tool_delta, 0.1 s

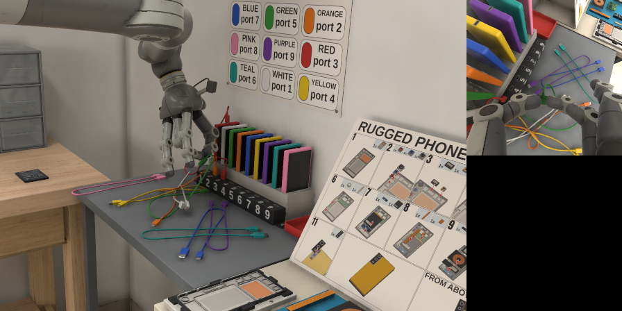R -55 355 1160, 41 85 -32, -53 -7 -85, 7, tips 0 -18 159, 30 95 176, 0 13 160, -30 95 176. Base. Camera 473, 1 29 96, 100 -4 0

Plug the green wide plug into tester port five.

R506495502509509488493t500517489i500500500m500476484r500501500 B500500500
